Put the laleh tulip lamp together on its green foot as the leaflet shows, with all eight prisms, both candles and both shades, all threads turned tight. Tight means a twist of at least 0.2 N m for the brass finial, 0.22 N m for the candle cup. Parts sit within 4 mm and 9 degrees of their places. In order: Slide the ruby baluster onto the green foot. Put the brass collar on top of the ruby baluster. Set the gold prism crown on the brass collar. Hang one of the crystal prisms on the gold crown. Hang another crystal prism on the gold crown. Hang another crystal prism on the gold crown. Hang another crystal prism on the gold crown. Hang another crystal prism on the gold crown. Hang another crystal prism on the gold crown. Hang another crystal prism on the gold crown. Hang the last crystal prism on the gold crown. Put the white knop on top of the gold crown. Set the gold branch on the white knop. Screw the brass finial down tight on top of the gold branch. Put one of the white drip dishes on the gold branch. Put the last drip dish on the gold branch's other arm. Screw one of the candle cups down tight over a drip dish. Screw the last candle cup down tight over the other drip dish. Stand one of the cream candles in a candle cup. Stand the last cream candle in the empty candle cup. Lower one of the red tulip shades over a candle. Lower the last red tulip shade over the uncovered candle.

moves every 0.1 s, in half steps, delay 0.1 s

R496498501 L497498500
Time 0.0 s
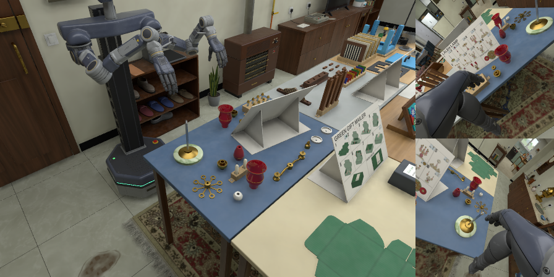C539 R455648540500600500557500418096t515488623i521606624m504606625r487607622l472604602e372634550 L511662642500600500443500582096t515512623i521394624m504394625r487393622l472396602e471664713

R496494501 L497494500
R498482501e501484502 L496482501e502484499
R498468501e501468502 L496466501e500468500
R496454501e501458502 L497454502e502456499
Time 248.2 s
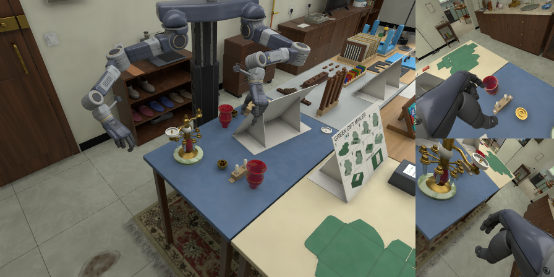C539 R410690480501600501585499448036t515521624i523572626m506572625r490540566l478539559e395627564 L546659491469594486458500591049t515497624i515410625m506456574r490460566l478460559e611624571

L604504531503494496500e547494553
L605504529503494496500e545494557
L604504531502492498500e542494560
L604504531502492498500e538492562
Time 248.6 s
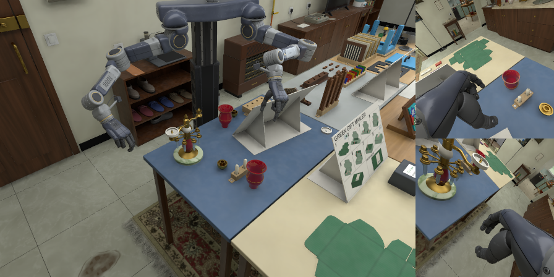C539 R410690480501600501585499448036t515521624i523572626m506572625r490540566l478539559e395627564 L569659498473595486453500588049t515497624i515410625m506456574r490460566l478460559e624625585

L606504531503492496500e532492561
L606504531501492496500e527492562
L604504531500492498500e524492561
L604504531502492498500e518490556
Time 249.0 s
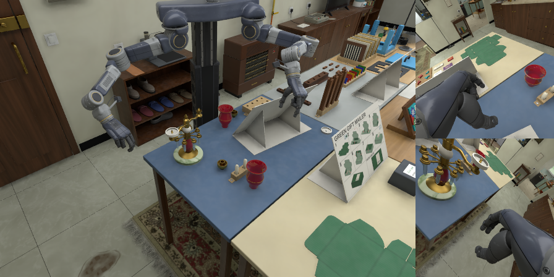C539 R410690480501600501585499448036t515521624i523572626m506572625r490540566l478539559e395627564 L592659506475596485448500585049t515497624i515410625m506456574r490460566l478460559e632626601

L606504529502492498500e515490553
L605504529503492496500e512488549
L606506531503492496500e509490550
L604510533502492498500e506496548
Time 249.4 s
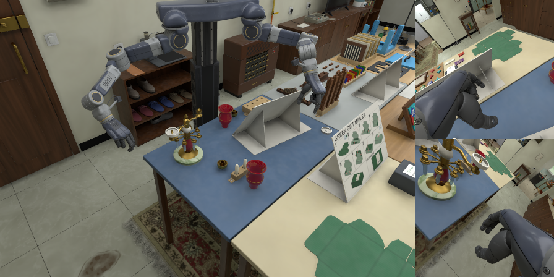C539 R410690480501600501585499448036t515521624i523572626m506572625r490540566l478539559e395627564 L615659513478596485443500582049t515497624i515410625m506456574r490460566l478460559e635626615

L603516535502492498500e504498545
L601524537503492496500e502500545
L596534540503490496500e498504542
L590546543502490498500e495512540
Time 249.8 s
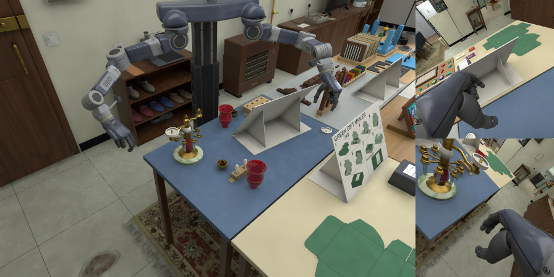C539 R410690480501600501585499448036t515521624i523572626m506572625r490540566l478539559e395627564 L637662521481597485438500578049t515497624i515410625m506456574r490460566l478460559e636628626

L584558544500492498500e493516541
L575568544501492496500e491520539
L569574545503492496500e490522535
L561582546502492498500e486528532
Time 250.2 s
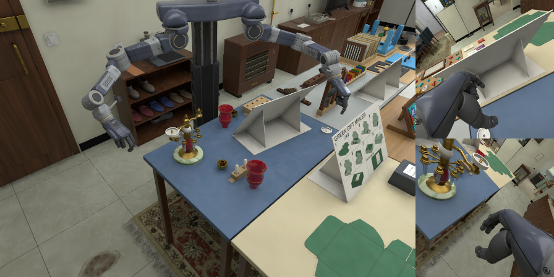C539 R410690480501600501585499448036t515521624i523572626m506572625r490540566l478539559e395627564 L654675532484598485433500574049t515497624i515410625m506456574r490460566l478460559e634633635

L553586544502492498500e485528528
L549590543502492498500e483528527
L547590543503492496500
L544590540503492496500
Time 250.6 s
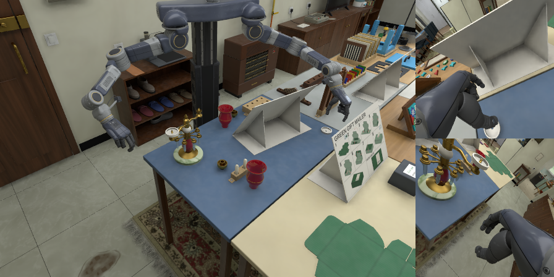C539 R410690480501600501585499448036t515521624i523572626m506572625r490540566l478539559e395627564 L666693542486598486428500570049t515497624i515410625m506456574r490460566l478460559e630641640

L538586535500492498500
L530574526500494498500e488518510
L520558516502496498500
L511534506
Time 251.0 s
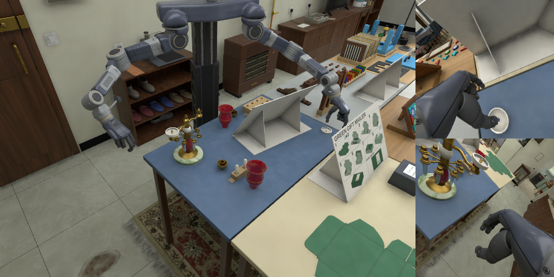C539 R410690480501600501585499448036t515521624i523572626m506572625r490540566l478539559e395627564 L673710549488598486425500566049t515497624i515410625m506456574r490460566l478460559e626648642

hold
L504506499
hold
L502506500
L494510513500498500500
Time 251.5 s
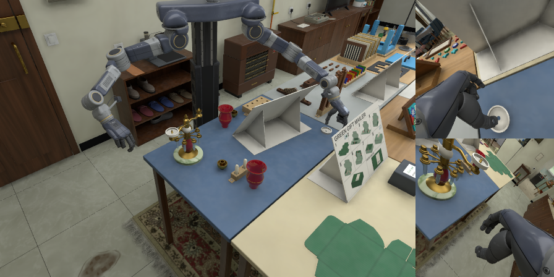C539 R410690480501600501585499448036t515521624i523572626m506572625r490540566l478539559e395627564 L673713550489598487425500566049t515497624i515410625m506456574r490460566l478460559e625649641

L481520525
L477530526
L480538521
L488546508
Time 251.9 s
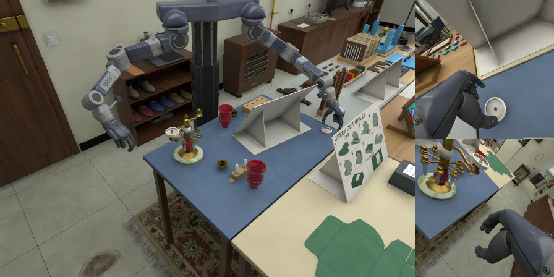C539 R410690480501600501585499448036t515521624i523572626m506572625r490540566l478539559e395627564 L669716555489598487424500565049t515497624i515410625m506456574r490460566l478460559e622652646

L494548499
L501532494
hold
L504504499
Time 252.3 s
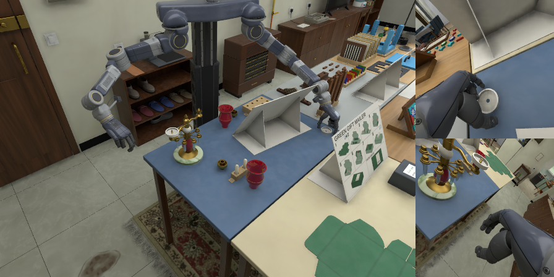C539 R410690480501600501585499448036t515521624i523572626m506572625r490540566l478539559e395627564 L667724556489598487424500565049t515497624i515410625m506456574r490460566l478460559e619656646

hold
hold
hold
L505506497e504490509
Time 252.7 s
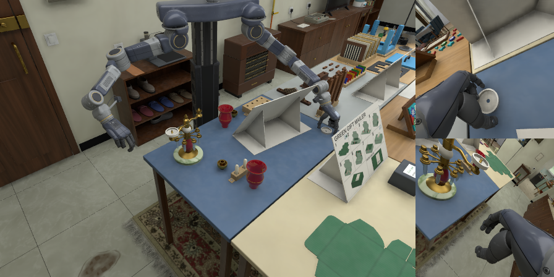C539 R410690480501600501585499448036t515521624i523572626m506572625r490540566l478539559e395627564 L667724556489598487424500565049t515497624i515410625m506456574r490460566l478460559e619656646

hold
hold
L504506499
hold
hold
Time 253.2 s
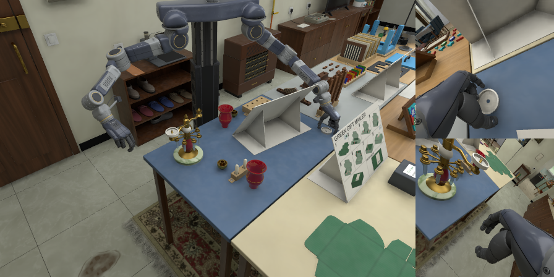C539 R410690480501600501585499448036t515521624i523572626m506572625r490540566l478539559e395627564 L667724555489598487424500565049t515497624i515410625m506456574r490460566l478460559e620655646

Lt500491500i500509500
Lt500487500i500512500
Lt500488500i500512500
Lt500489500i500511500
Lt500499500i500503500
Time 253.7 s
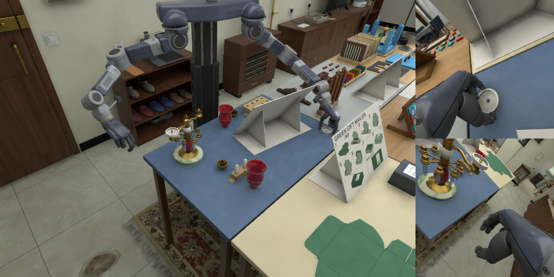C539 R410690480501600501585499448036t515521624i523572626m506572625r490540566l478539559e395627564 L667724555489598487424500565035t515488624i515420626m506456574r490460566l478460559e620655646

Lt500493499i501508499m500500498r500499498l501500499
Lt501487499i502513498m500500497r500500497l501500497
Lt501486498m500500497
L504504499t501483498i501515498m500500497r500500497
L505498497m500500497r500500497l500500498
